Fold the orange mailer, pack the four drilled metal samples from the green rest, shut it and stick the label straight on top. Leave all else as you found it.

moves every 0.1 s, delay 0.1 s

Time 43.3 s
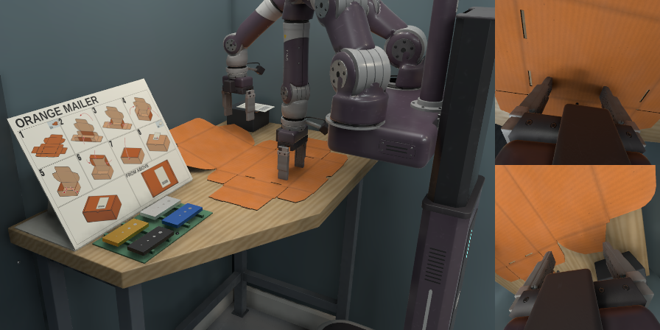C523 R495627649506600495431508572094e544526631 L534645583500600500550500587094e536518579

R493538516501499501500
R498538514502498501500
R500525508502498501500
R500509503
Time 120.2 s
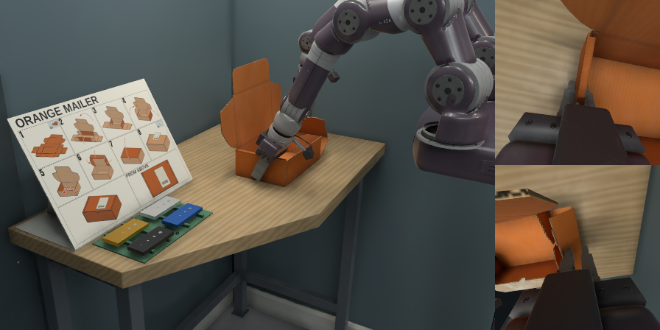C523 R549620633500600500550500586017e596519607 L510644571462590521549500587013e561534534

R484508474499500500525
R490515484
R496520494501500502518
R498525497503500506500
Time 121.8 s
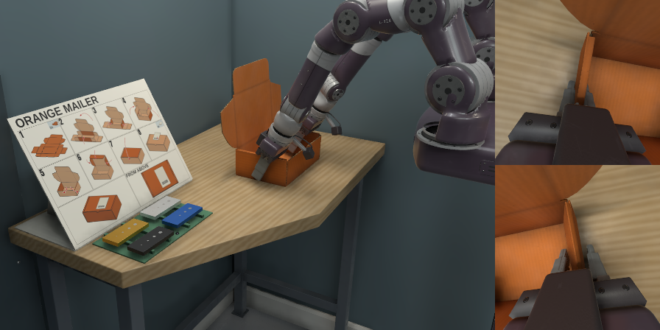C523 R538641621459588523550501587036e603536594 L511644572463590522549499587013e561534534

R502501502501500499464
hold
hold
hold
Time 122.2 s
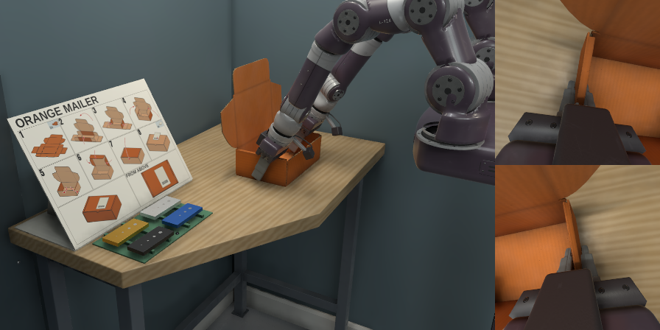C523 R539642621459588523550501587016e604536594 L511644572463590522549499587013e561534534

hold
hold
hold
hold
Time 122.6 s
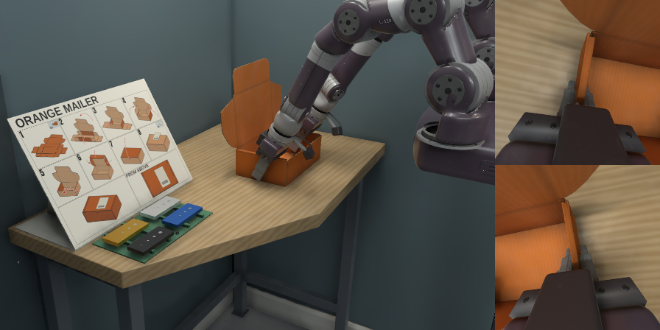C523 R539642622459588523550500587014e604537594 L511644572462590522549499587013e562534534

hold
hold
hold
hold
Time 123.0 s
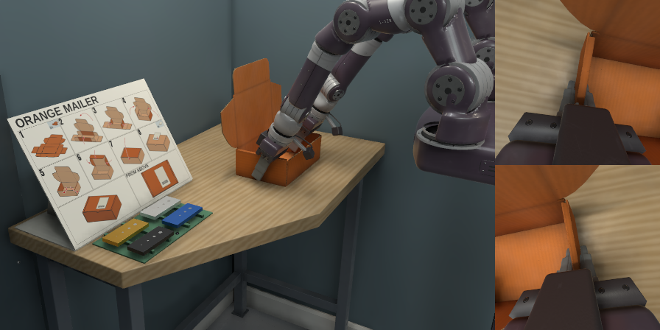C523 R539642622459588523550500587014e604537594 L511644572462590522549499587013e562534534

hold
hold
hold
hold
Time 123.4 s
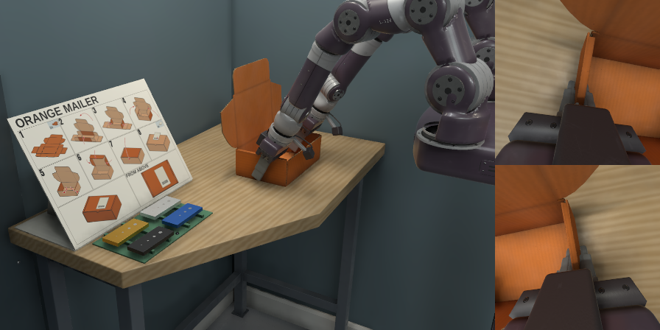C523 R539642622460588523550500587013e603537594 L511644572462590522549499587013e562534534

hold
hold
hold
hold
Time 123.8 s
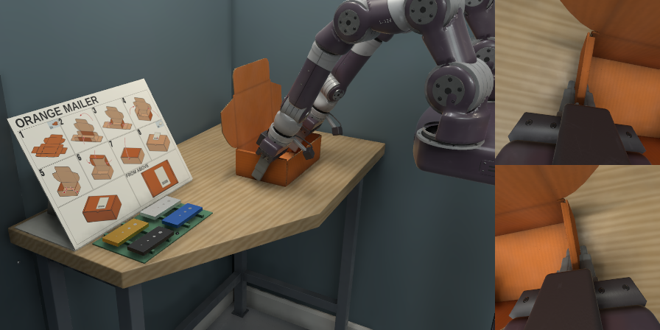C523 R539642622460589523550500587013e603537594 L511644572462590522549499587013e562534534

R500503499500500500507
R500507500500499500500
R501511500
R501513500500500500507
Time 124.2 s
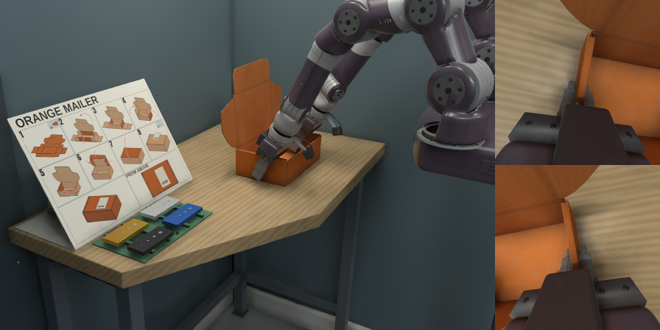C523 R539642622459588523549500587014e603537595 L511644572462590522549499587013e561534534

R501515501
R501516501
R501516501
hold
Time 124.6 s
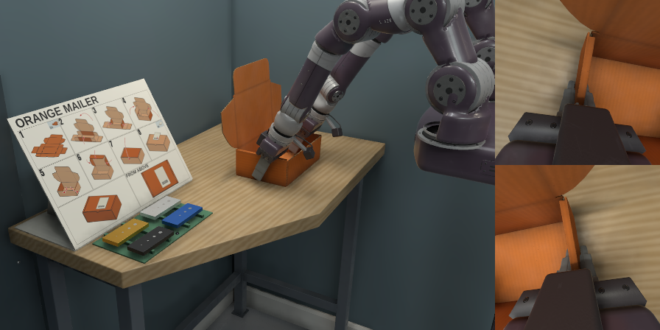C523 R539643622460589522549500587014e602537595 L511644571463590522549499587013e561534534

hold
R500506501501499502520 L499503501501500501521
R500500500 L500500502
R499497500501499501500 L499497502500501500500
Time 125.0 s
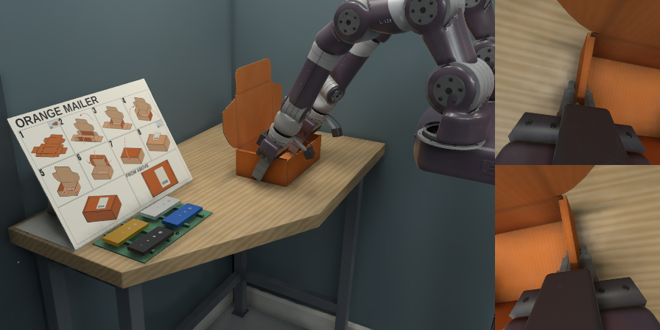C523 R539644622461590522549500587015e601537595 L511644571463590522548499587021e561534534

R499495501501500501500 L499493501498501498500
R499494501500500500500 L500490501498500497500
R500494501499500499500 L501489500498500496500
R501494500499500498500 L501489500497500496500
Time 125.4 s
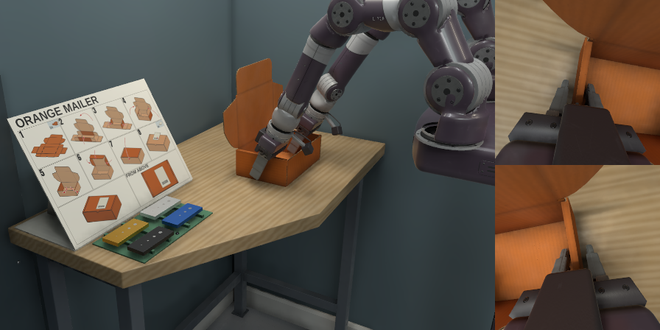C523 R539642622462590521549500587034e601535595 L511642572466592520549499587034e559529536

R501495499499500497500 L500490500497500495500
R501495499498500497500 L501491499497500495500
R501495500498500497500 L500490497496500496500
R502494500498500497500 L502488497496500495500
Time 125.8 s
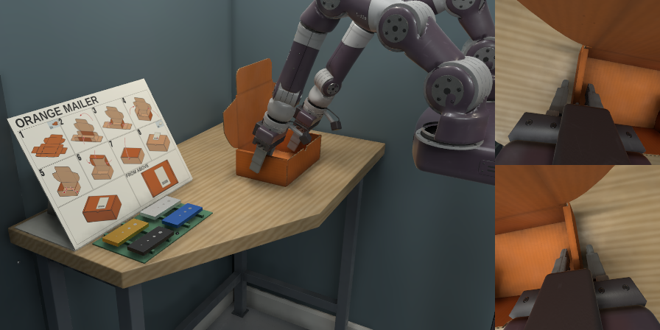C523 R539640621465592520549500587034e597530597 L510638572471594517549499587034e552521541

R502494499498500497500 L504487498497500493500
R502494499498500497500 L504487499497500493500
R502494499498500496500 L502486500497500493500
R502490499497500494500 L502483500496500492500
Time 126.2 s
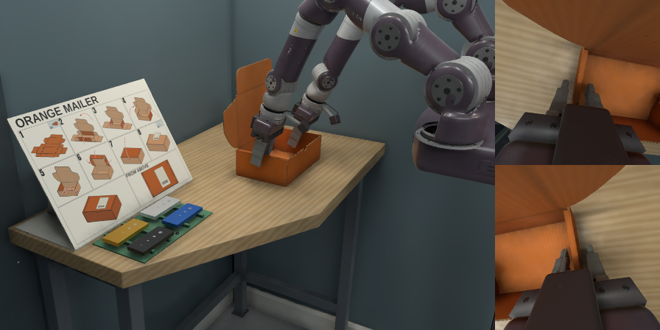C523 R539638622470594517549500587034e593525599 L511632571480597511549500587034e553518540

R502478499495500489500 L502477499493500488500
R503468498492500485500 L502476493492503487503
R503466497490500483500 L501482481495510492500
R509471499490500485510 L500490470498515497504
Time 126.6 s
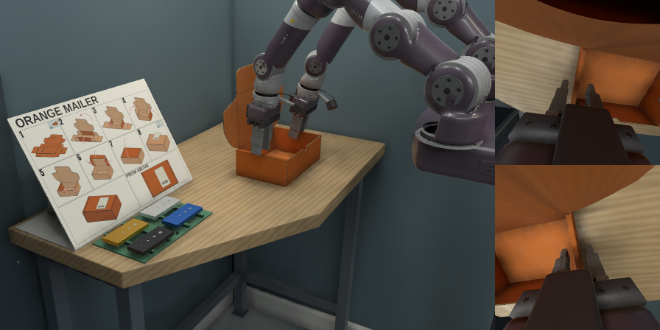C523 R540631622481597512549499587034e591518601 L512625571493600504549500587035e553516538

R524479506494500491500 L500494465499517499500
R539485512498500496520 L500494465499518500504
R546488515 L501493466499518500500
R546488515500500499510 L501493466499518500503
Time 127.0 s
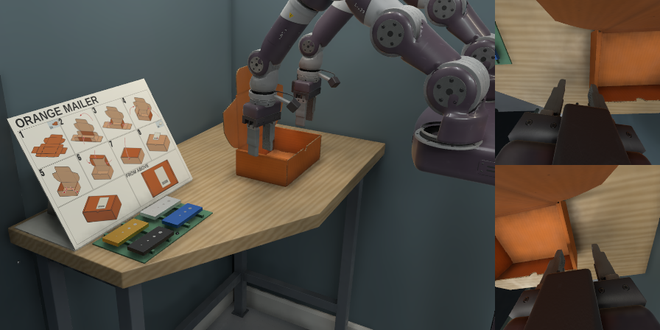C523 R549620624497600501549501587054e595513603 L511621558499600503569499572045e552511531

R546489515 L500494466499518500500
R545489516500500498510 L499494466499518500504
R546489516 L499494466499518500500
R546489515500500498510 L500494465499518500504
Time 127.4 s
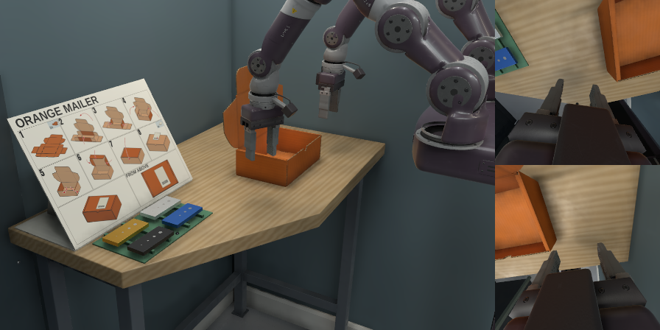C523 R565616629498600500549501587074e606504606 L511618546499600503584499555052e552506522

R546489515 L500494466499518500500
R546489515500500499510 L500495471499515500500
R546489515 L500497483499508500500
R539491513500500498500
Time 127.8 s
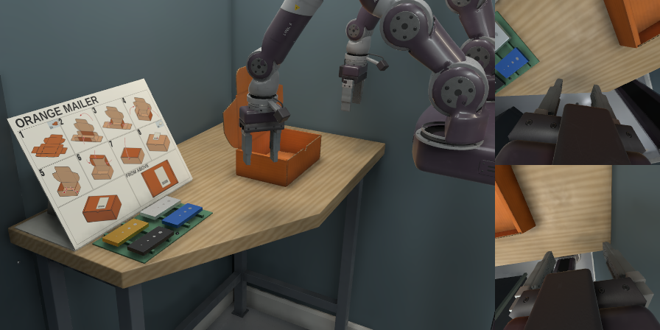C523 R586611636499600499549501587094e618498609 L511616530500600503596499529056e552503515

R523495508 L501499500
R508498503
hold
hold
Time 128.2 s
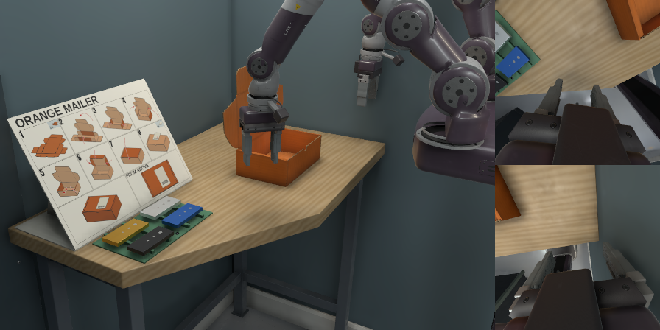C523 R596609639500600499548501587094e624495610 L511616529500600502596500527056e552503514

B501502500
B507509501
B515521501
B524533501
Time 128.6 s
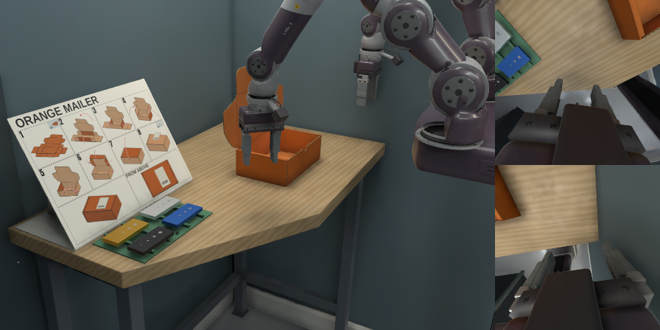C523 R595609639500600499548501588094e622495609 L510615529500600502596500527056e550503513

R495499497 B530542502
B535547503
B535548503
B533545502
